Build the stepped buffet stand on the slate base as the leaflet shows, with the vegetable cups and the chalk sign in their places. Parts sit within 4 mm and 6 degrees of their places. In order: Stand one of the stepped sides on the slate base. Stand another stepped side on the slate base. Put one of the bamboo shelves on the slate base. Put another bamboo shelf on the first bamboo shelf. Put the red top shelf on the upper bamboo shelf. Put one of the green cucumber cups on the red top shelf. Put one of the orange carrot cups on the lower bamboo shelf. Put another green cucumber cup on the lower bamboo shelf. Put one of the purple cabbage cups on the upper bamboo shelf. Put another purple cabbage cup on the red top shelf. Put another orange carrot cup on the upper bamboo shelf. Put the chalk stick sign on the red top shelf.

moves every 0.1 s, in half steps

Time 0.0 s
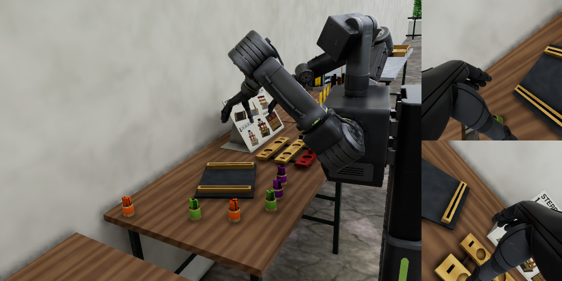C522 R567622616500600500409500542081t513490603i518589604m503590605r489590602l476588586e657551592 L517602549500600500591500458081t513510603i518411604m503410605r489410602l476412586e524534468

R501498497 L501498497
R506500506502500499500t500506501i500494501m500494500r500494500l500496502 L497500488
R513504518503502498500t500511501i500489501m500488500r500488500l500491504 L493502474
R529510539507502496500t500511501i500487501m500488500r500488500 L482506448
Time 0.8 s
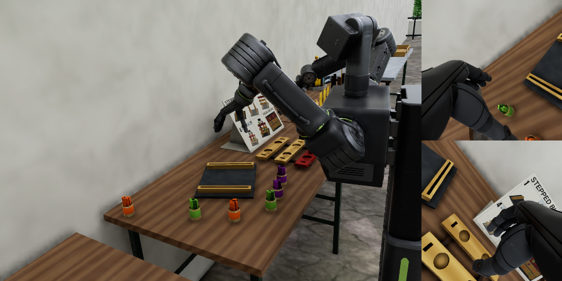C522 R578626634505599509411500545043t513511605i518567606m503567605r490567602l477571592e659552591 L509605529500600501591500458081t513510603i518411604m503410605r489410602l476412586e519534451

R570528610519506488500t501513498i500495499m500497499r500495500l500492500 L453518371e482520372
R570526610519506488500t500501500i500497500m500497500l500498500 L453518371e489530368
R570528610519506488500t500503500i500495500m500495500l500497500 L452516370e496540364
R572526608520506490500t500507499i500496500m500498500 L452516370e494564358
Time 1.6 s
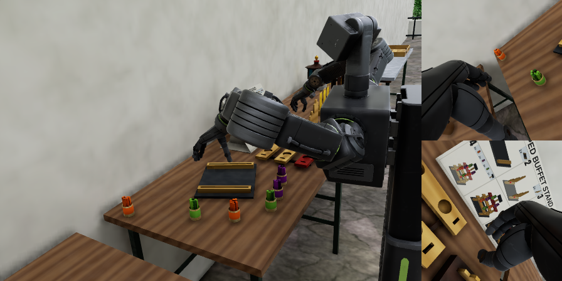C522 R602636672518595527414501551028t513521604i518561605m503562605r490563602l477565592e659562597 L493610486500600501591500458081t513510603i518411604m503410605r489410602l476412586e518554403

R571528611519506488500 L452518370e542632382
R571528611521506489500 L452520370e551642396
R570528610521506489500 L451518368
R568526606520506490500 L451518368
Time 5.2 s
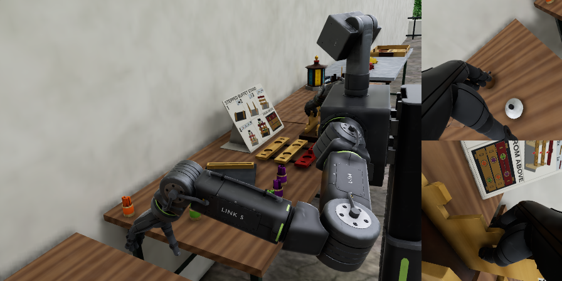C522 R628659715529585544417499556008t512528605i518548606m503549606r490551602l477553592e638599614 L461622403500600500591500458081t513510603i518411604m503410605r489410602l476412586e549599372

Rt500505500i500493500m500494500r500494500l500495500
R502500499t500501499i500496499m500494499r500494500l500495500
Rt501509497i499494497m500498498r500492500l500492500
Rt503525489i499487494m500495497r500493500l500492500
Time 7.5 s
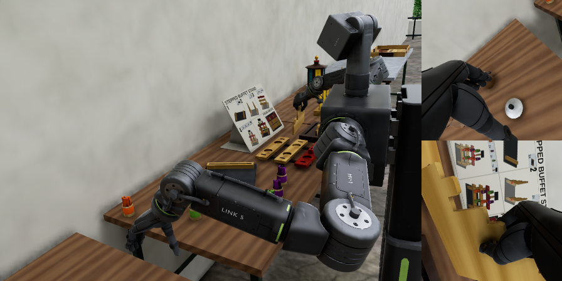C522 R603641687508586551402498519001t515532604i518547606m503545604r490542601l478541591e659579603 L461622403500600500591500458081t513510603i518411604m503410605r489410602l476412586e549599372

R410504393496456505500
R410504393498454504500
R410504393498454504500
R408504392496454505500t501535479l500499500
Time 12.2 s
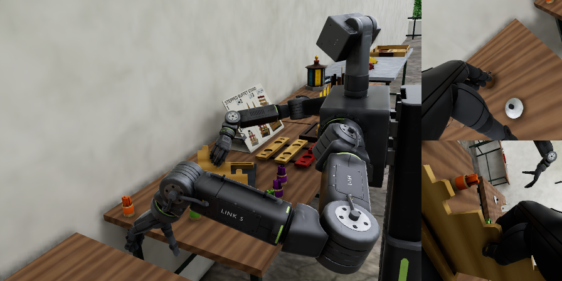C522 R494652567448583477505477403002t509531604i517546606m503545605r490544602l478543591e586614607 L461622403500600500591500458081t513510603i518411604m503410605r489410602l476412586e549599372

R503508505497498499500
R504506507
R504504507t504535480l499499500
R504502507501500502500
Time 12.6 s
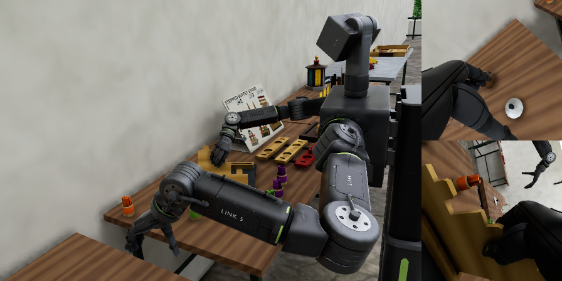C522 R494654568449582476506476403002t509531604i517547606m503545605r490544602l477543591e586615607 L461622403500600500591500458081t513510603i518411604m503410605r489410602l476412586e549599372

R503500505503500501500
R503500501507500500500t505535480l501498499
R501498494513500499500
R503498489516500499500
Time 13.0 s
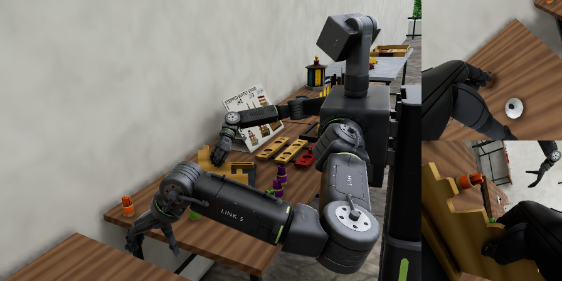C522 R494654568449584480505480402002t511531604i517547606m503545605r490543602l477541591e586614607 L461622403500600500591500458081t513510603i518411604m503410605r489410602l476412586e549599372

R502498485518500498500
R502498485518500498500
R499500484517500497500
R499502484517500497500e483478499
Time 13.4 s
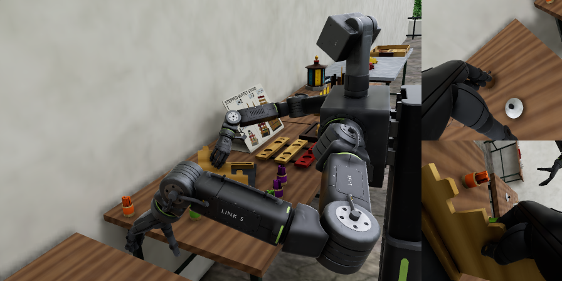C522 R494654565450586489505490401002t511531604i517546606m503545605r490543602l477541591e585612608 L461622403500600500591500458081t513510603i518411604m503410605r489410602l476412586e549599372

R499504484516500495500
R499506487514498496500
R500510488512498497500
R499516491t505535480r500497499
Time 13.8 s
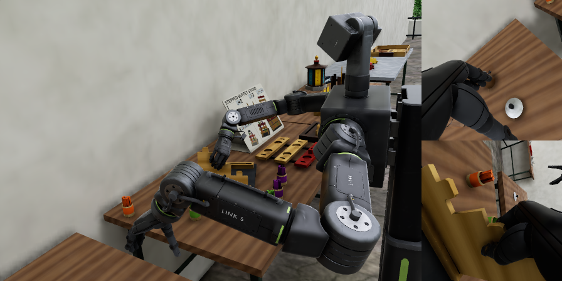C522 R494654563451587496505499400002t511531604i517546606m503545605r490543602l477541591e582608607 L461622403500600500591500458081t513510603i518411604m503410605r489410602l476412586e549599372

R500520496503500498500
R502514499
R502514499
R502516499
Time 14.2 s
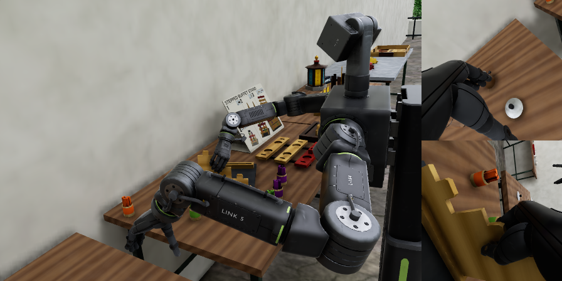C522 R494657563452588497505500400002t511531604i517546606m503545605r489543602l477542591e582609607 L461622403500600500591500458081t513510603i518411604m503410605r489410602l476412586e549599372

R500516500
R501514502
hold
L503498501
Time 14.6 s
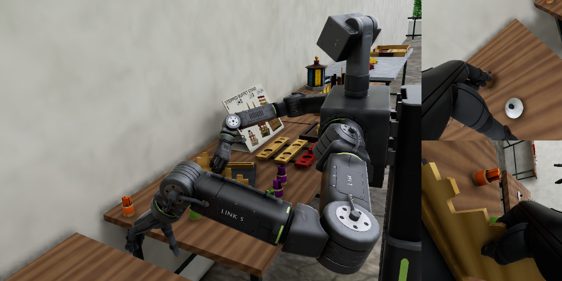C522 R494658563452588497505500400002t511531604i517546606m503545605r489543602l477542591e582610607 L461622403500600500591500458081t513510603i518411604m503410605r489410602l476412586e549599372

R501506502
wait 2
Rt504529485i499478488m501494497
R501504502t501512496i500491497m501498499r500499500l501500500
R501502502t500499500i500501500m500501500r500501500l500501500
Rt500499500i500501500l500501500
R503500501t500499500i499502500m499502500r500502500l499502500
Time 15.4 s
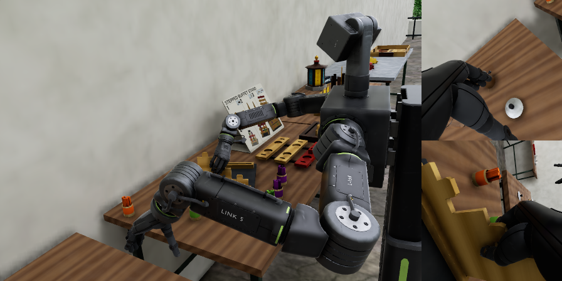C522 R494658563452588497505499400006t511529604i517548606m503546605r489544602l477543591e581610607 L461622403500600500591500458081t513510603i518411604m503410605r489410602l476412586e549599372

R503494501t500499500i500502500m500502500r500503500l499503500
R503484501t500496500i500505500m500505500r500506500l500505500
R503468501t501491500i500509499m500510500r500511500l500513501
R503434501t501487500i500513499m500513500r500515500l499516501
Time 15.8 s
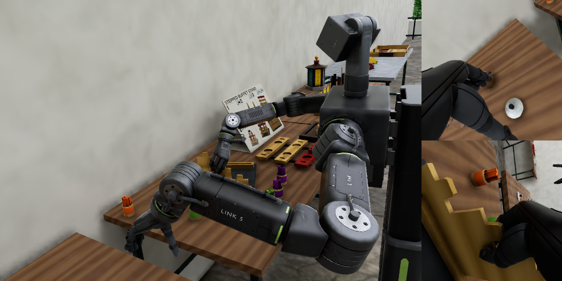C522 R494656563452588497505499400015t511525604i517553606m503552605r489551602l476549591e582609607 L461622403500600500591500458081t513510603i518411604m503410605r489410602l476412586e549599372

R504402502t501491500i500510499m501511500e499454510
R511380507500504500500i500505500r500507500l500509500e508438516
R523376519500510500500l501505500e523438521
R550402542500520500500
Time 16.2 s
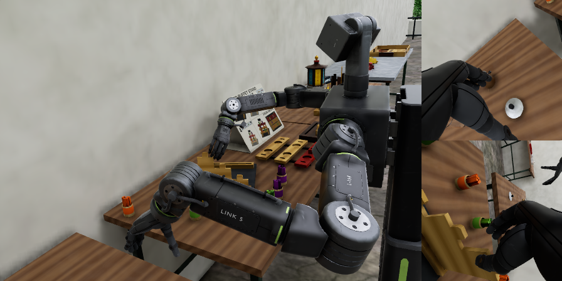C522 R495638564452588498503500400034t512516604i517563606m504563605r489562602l476564592e583600610 L461622403500600500591500458081t513510603i518411604m503410605r489410602l476412586e549599372

R574436567500532500500l501501500
R593472586500540500500
R602494592500544500500
R604508593502544499500
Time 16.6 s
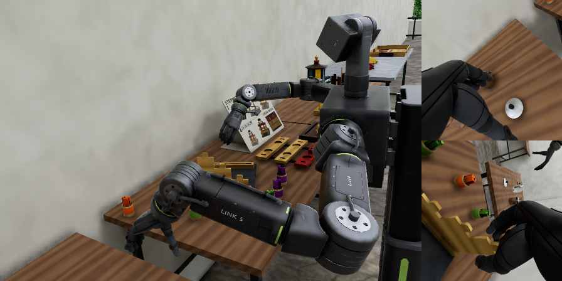C522 R509630577452587509482500402035t512516604i517563606m504563605r489562602l477565592e602596616 L461622403500600500591500458081t513510603i518411604m503410605r489410602l476412586e549600372

R603512594503544501500
R603512594503544501500
R603510594502546499500
R603510594502546499500
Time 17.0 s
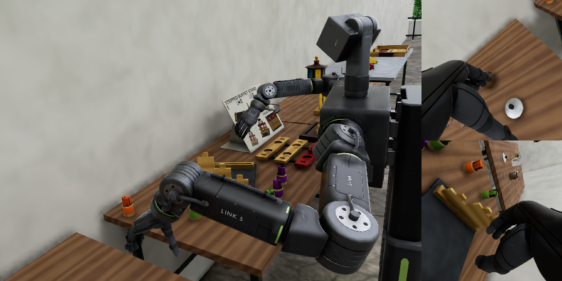C522 R526632594456587522456501410035t512516604i517563606m504563605r489563602l477565592e626594617 L461622403500600500591500458081t513510603i518411604m503410605r489410602l476412586e549600372

R603510594500546500500
R603510594500544500500
R600510593502544499500
R600510593502546499500
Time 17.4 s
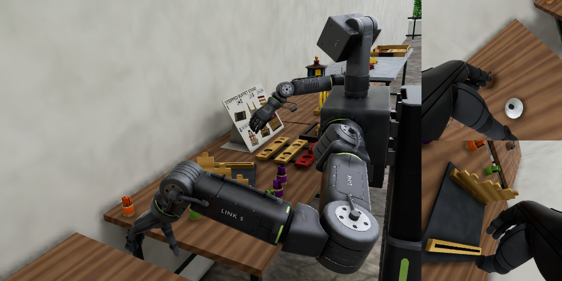C522 R544634610463587533434501425035t512516604i517563606m504563605r489562602l477565592e647590611 L461622403500600500591500458081t513510603i518411604m503410605r489410602l476412586e549600372

R600510593503546501500e587482454
R601510595503546501500
R601510595503546501500
R603512594502546499500
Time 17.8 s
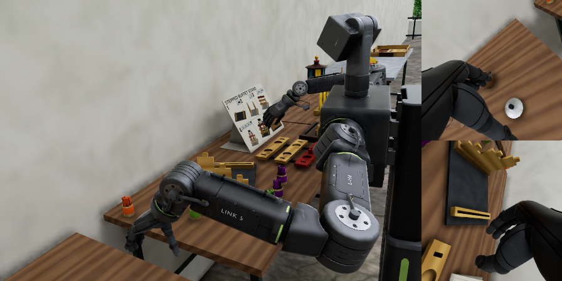C522 R561636627473586543416501446035t512516604i517563606m504563605r489563602l477565592e661587603 L461622403500600500591500458081t513510603i518411604m503410605r489410602l476412586e549599372

R603510594502544499500
R601510595502546499500
R601510595503546501500e536494466
R599510596503546501500
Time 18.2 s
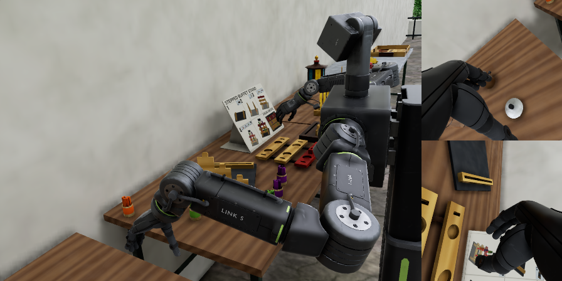C522 R578638643486586549405501470035t512516604i517563606m504563605r489563602l477565592e669584596 L461622403500600500591500458081t513510603i518411604m503410605r489410602l476412586e549599372

R601510595503546501500
R599510596503546501500
R599510596502546499500
R599510596502546499500
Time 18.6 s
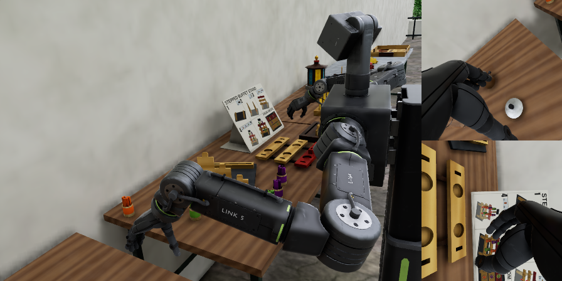C522 R596640660499586552400501497035t512516604i517563606m504563605r489563602l477565592e672583592 L461622403500600500591500458081t513510603i518411604m503410605r489410602l476412586e549599372

R599510596502544499500
R599510596503544501500
R598510597503546501500
R598510597503546501500
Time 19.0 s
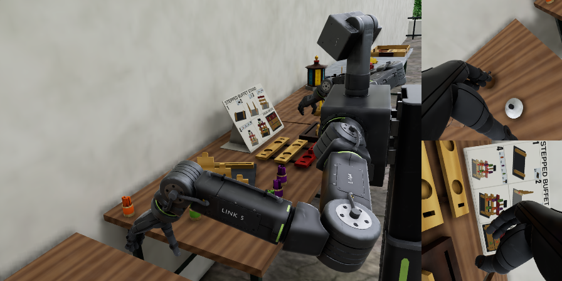C522 R613642677512586550403500523035t512516604i517563606m504563605r489563602l477565592e672583593 L461622403500600500591500458081t513510603i518411604m503410605r489410602l476412586e549599372

R598510597503546501500
R593510593503544498500
R585508584503540498500
R564506566502530499500
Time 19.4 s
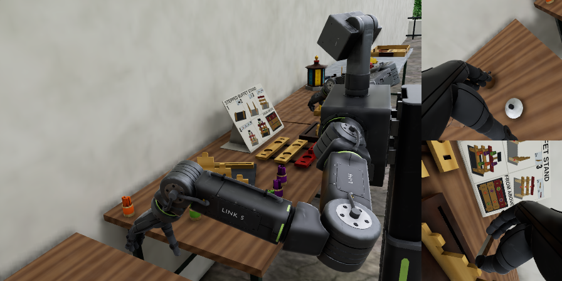C522 R630644692525585546412500548035t512516604i517563606m504563605r489563602l477565592e667584597 L461622403500600500591500458081t513510603i518411604m503410605r489410602l476412586e549599372

R545504545502522499500
R523502526
R509500511
hold
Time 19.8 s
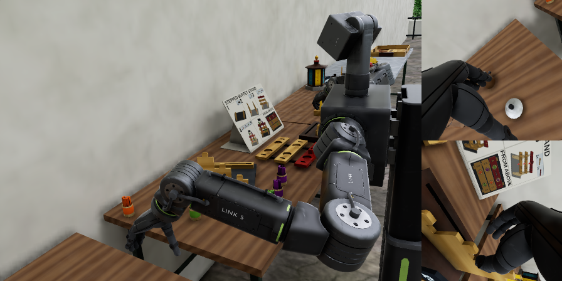C522 R636644698530585544417500556035t512516604i517563606m504563605r489563602l477565592e664586600 L461622403500600500591500458081t513510603i518411604m503410605r489410602l476412586e549599372

hold
hold
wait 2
R498500497
hold
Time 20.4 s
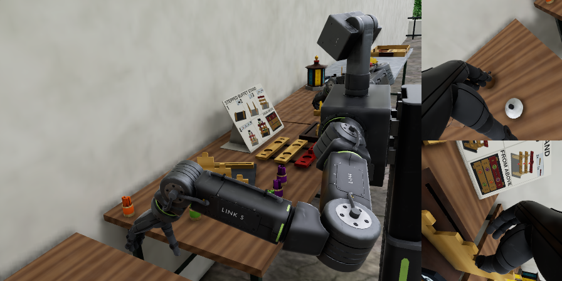C522 R636644698530585544417500556035t512516604i517563606m504563605r489563602l477565592e664585600 L461622403500600500591500458081t513510603i518411604m503410605r489410602l476412586e549599372

hold
hold
R506520510501500502500t501503500i500496500m500497500r500497500l500498500
R514542522t501505500i500494500m500495500r500494500l500495500
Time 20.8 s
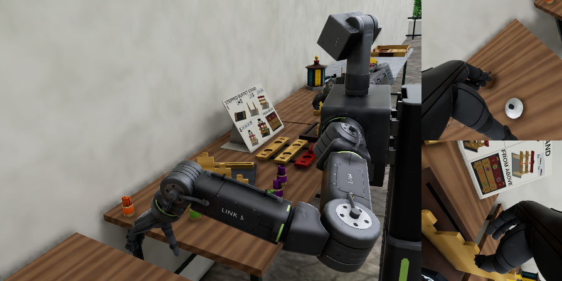C522 R636646699530585544417500556031t512517604i517561606m504561605r489561602l477564592e664586600 L461622403500600500591500458081t513510603i518411604m503410605r489410602l476412586e549599372

R520564532i501494500m500495500
R523570537t500504500i501494500m500495500r500494500l500495500
R521560534t500504500i500494500m500495500r500494500l500495500
R516542526t500504500i500494500m500495500r500494500l500495500
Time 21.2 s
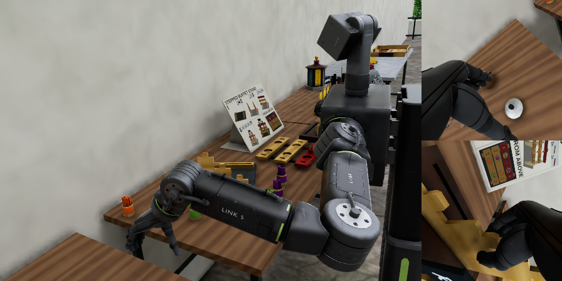C522 R639658705529585544417499556019t513522604i518553606m504555605r489553602l477557592e657593605 L461622403500600500591500458081t513510603i518411604m503410605r489410602l476412586e549599372

R509522515t500504500i500494500m500495500r501494500l500495500
Rt500504500i500493500m500495500r501494500l500494500
Rt500504500i500493500m500495500r500494500l500495500
Rt500505500i500493499m500495500r500494500l500494500
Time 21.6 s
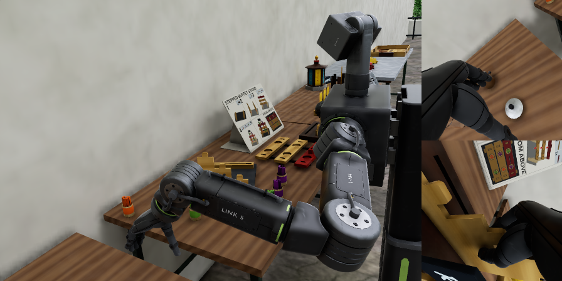C522 R640660707529585544417499556008t513526605i518546606m504549605r489546603l477550592e654595607 L461622403500600500591500458081t513510603i518411604m503410605r489410602l476412586e549599372

Rt500505500m500495500l500494500
Rt499500500i500498499m500495500l500494500
Rt500509497i499495498m500498499r500498499l500494500
Rt502524490i498487495m500496497r500496498l500495500
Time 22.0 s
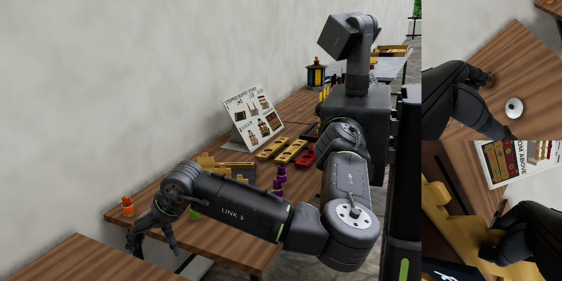C522 R640660707529585544417500556005t513527605i518544606m504544605r489544603l476543592e654595607 L461622403500600500591500458081t513510603i518411604m503410605r489410602l476412586e549599372

Rt505537480i498480490m500493495r501495497
Rt506539477i498478488m500491495r501494497l502497499
Rt506539477i499477488l502496498
Ri498478488
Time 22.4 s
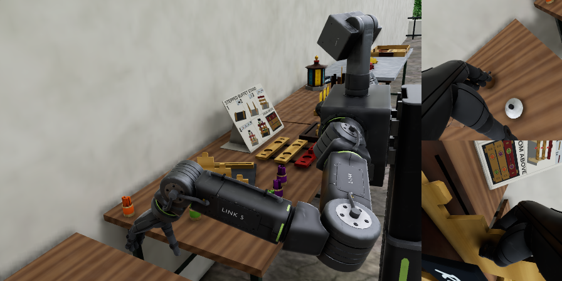C522 R640660706529585544417500556002t513528604i518542605m502543604r489543602l476542592e654595607 L461622403500600500591500458081t513510603i518411604m503410605r489410602l476412586e549599372

hold
hold
R500484500
R499464498
R499428498
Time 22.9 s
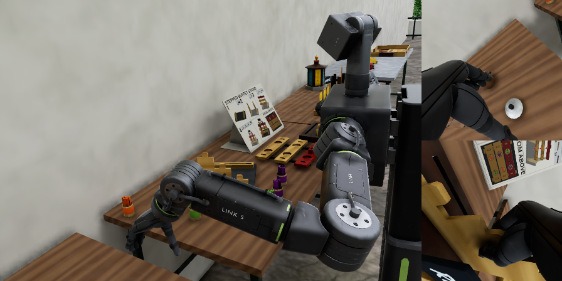C522 R640658707529585544417500556002t513528605i518542605m502542604r489542602l476541592e654594607 L461622403500600500591500458081t513510603i518411604m503410605r489410602l476412586e549599372

R493402493501498502500
R469404477502486499500
R442424456501474497500i497477487r501497499l500499500
R417454438501462494500t503538477i497475486l499500500
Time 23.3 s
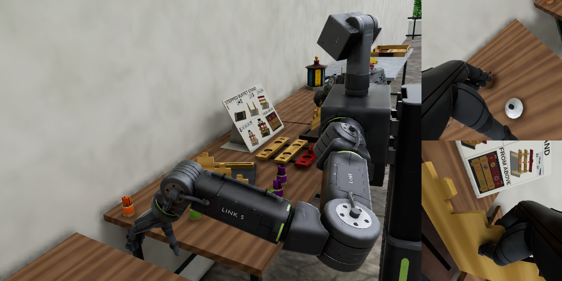C522 R635643703527585546413500550001t515529604i518544606m502542604r490541601l477539591e661590603 L461622403500600500591500458081t513510603i518411604m503410605r489410602l476412586e549599372

R405478430501456494500e532494476
R400494426500452493500e523502481
R397502425500450493500l501499500
R396502423500450493500
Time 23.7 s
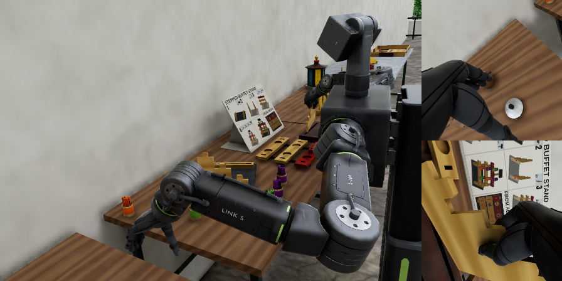C522 R619640692518583553403504525001t515530604i518544606m502543604r490541602l477540591e665589599 L461622403500600500591500458081t513510603i518411604m503410605r489410602l476412586e549599372

R396502423499450494500
R397502425499452494500
R397502425500452496500t502537477l500499500
R397504425500450496500
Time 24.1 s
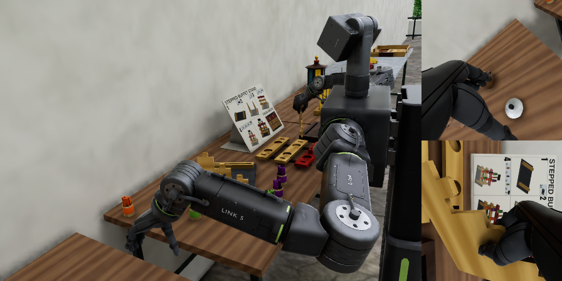C522 R601641680506582556400509498001t515530604i518544606m502542604r490541602l477539592e665589600 L461622403500600500591500458081t513510603i518411604m503410605r489410602l476412586e549599372

R395502426499450494500
R395502426499450494500
R395502426499452494500t501537478i497474485
R397502425499452494500
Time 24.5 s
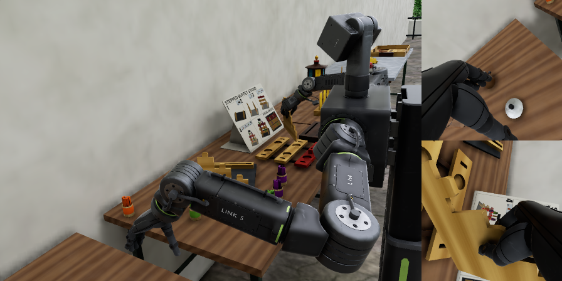C522 R582641667493582556406513469001t514530604i518544606m502543604r490541602l477539592e661589603 L461622403500600500591500458081t513510603i518411604m503410605r489410602l476412586e549599372

R398502427500452493500
R399500428500452493500
R399500428500452493500
R399500428500452493500
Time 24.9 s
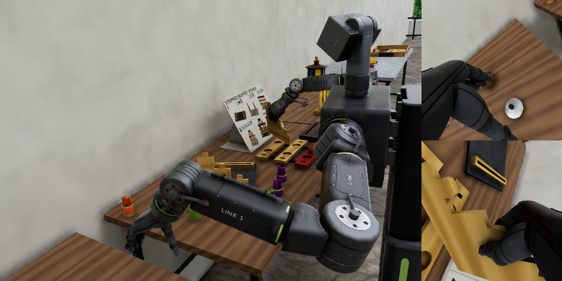C522 R564642655481583553419517444001t514530604i518544606m502543604r490541602l477539592e652590608 L461622403500600500591500458081t513510603i518411604m503410605r489410602l476412586e549599372

R399500428500452496500
R399498428500452496500
R399498428501452494500t500537478r500498499
R399498428500452493500
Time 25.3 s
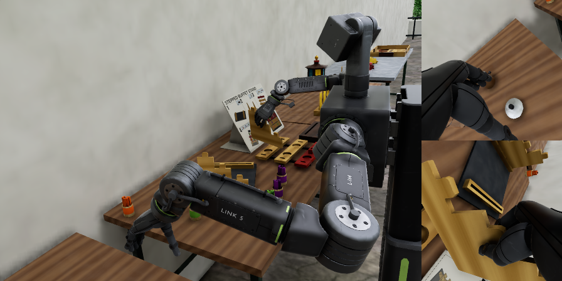C522 R546642643470584546439520424001t514530604i518544606m502543604r490541602l477539592e639592614 L461622403500600500591500458081t513510603i518411604m503410605r489410602l476412586e549599372

R399500428500452493500e400504524
R399500428500452493500e394500519
R399498431501452494500e388498513
R399498431501452494500
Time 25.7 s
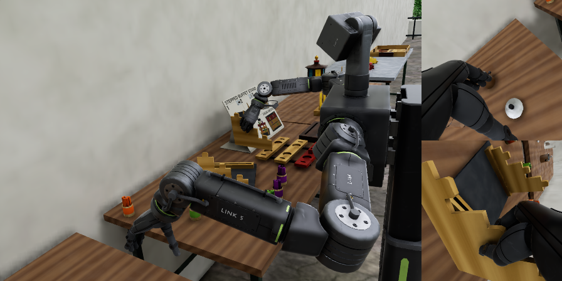C522 R528642630462585536464522409001t514530604i518544606m501543604r490541602l477539592e621592617 L461622403500600500591500458081t513510603i518411604m503410605r489410602l476412586e549599372

R399498431501452494500
R399498428500452493500
R401502432500454493500
R417518441500462496500
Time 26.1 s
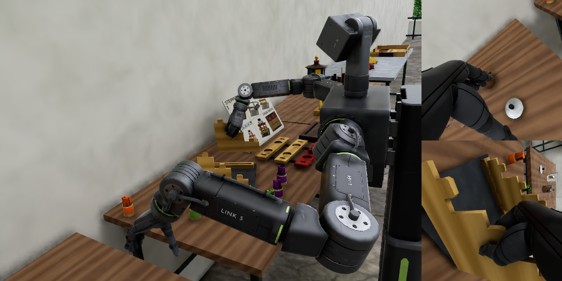C522 R512642620458587526488523403001t514530604i518544606m501543604r490541602l477539592e600593616 L461622403500600500591500458081t513510603i518411604m503410605r489410602l476412586e549599372

R437534455501470497500t499537478i497473485m503492496l500498499
R463540471
R485534488m502494497
R498522497500498500500m499497499
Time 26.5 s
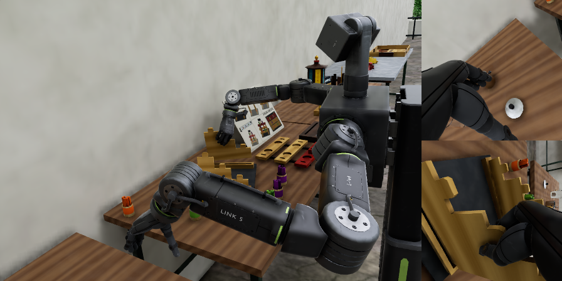C522 R501649612456588519505523403002t514530604i518544606m505543605r489542602l477539592e589597612 L461622403500600500591500458081t513510603i518411604m503410605r489410602l476412586e549600372

hold
hold
Rt499536479m500494497
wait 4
R506496501
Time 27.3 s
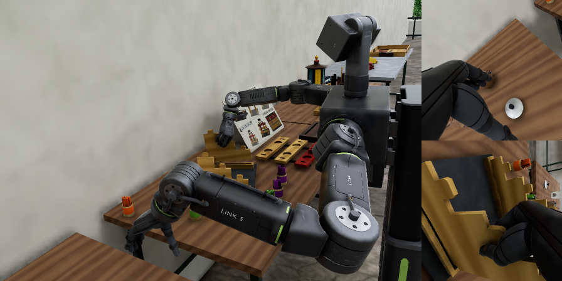C522 R501650612456588519506523403002t513530604i518544606m503544605r489542602l476540592e588597612 L461622403500600500591500458081t513510603i518411604m503410605r489410602l476412586e549599372

hold
R506498501
hold
hold
hold
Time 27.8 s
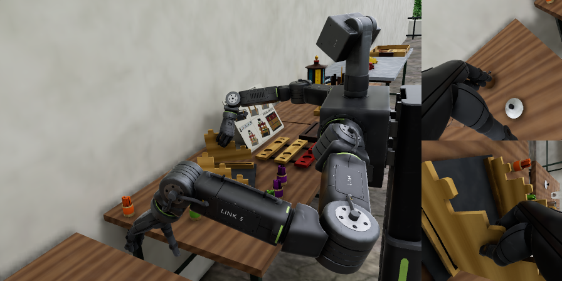C522 R501650612456588519506523403002t513530604i518544606m503544605r489542602l476540592e589597612 L461622403500600500591500458081t513510603i518411604m503410605r489410602l476412586e549599372

R503502501504502502500e506492501
R503506498507506507500
R503508498508508509500i497472484r500498499l501497499
R503508498508508509500
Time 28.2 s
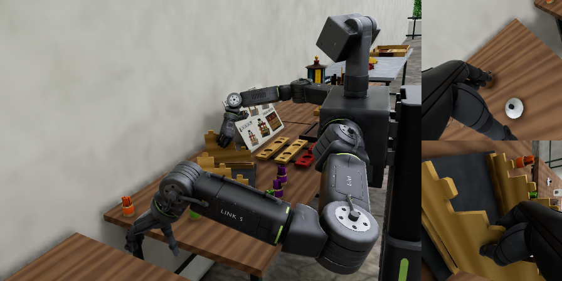C522 R501651612454586522502526404002t513530604i518544606m503544605r489542602l476540592e591597613 L461622403500600500591500458081t513510603i518411604m503410605r489410602l476412586e549600372

hold
hold
R502500499501500502500
hold
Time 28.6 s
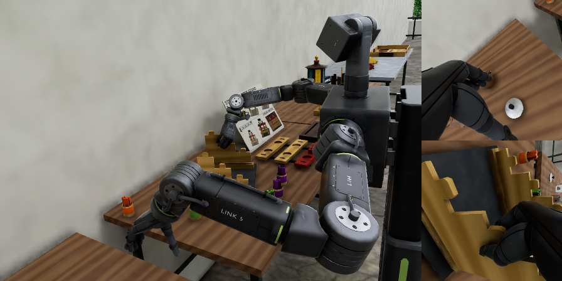C522 R501652612452584525500529404002t513530604i518544606m503544605r489542602l476540592e592597613 L461622403500600500591500458081t513510603i518411604m503410605r489410602l476412586e549600372

hold
hold
R503500501
R503502501
R502506499500502500500
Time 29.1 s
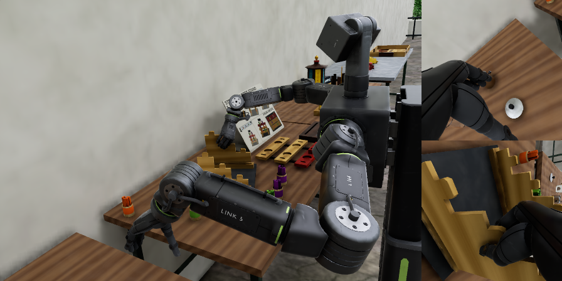C522 R501652612452584525500529404002t513530604i518544606m503544605r489542602l476540592e592597613 L461622403500600500591500458081t513510603i518411604m503410605r489410602l476412586e549600372

R502506499
R502506499
R502504496
R501504494
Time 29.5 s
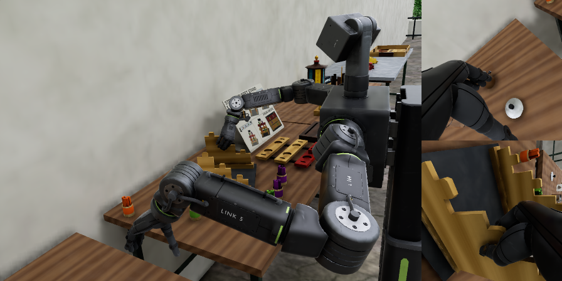C522 R501653612452584526499529404002t513530604i518544606m503544605r489542602l476540592e592597613 L461622403500600500591500458081t513510603i518411604m503410605r489410602l476412586e549600372

R502502492
R503502493498500501500
R502500496497500502500t498536480m501495498r501498500l502496498
R503500501492500503500
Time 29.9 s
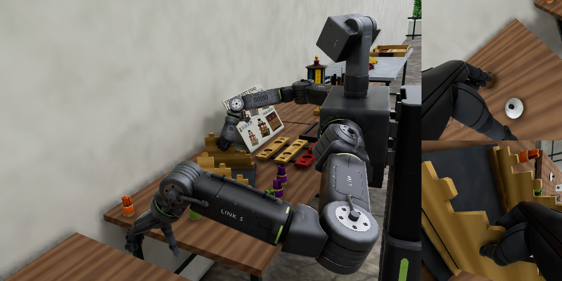C522 R501654611452584525499527404002t513529604i518544606m504543605r489542603l477539592e592598613 L461622403500600500591500458081t513510603i518411604m503410605r489410602l476412586e549600372

R504498507488500503500
R506498513485500502500t499536479m500497498
R505498516483500503500
R505500516483500503500
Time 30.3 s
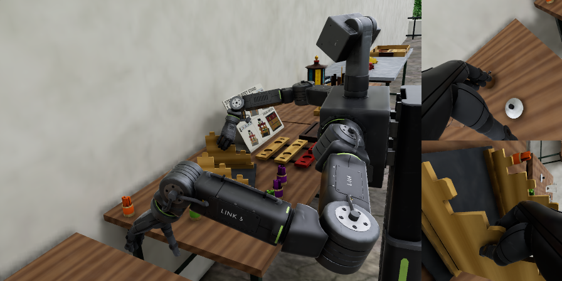C522 R501654612451585518498520402002t513529604i518544606m504543605r490542603l477539591e592600613 L461622403500600500591500458081t513510603i518411604m503410605r489410602l476412586e549600372

R505500516483500503500
R505500516483500503500
R504502514485500502500
R504504514485500502500
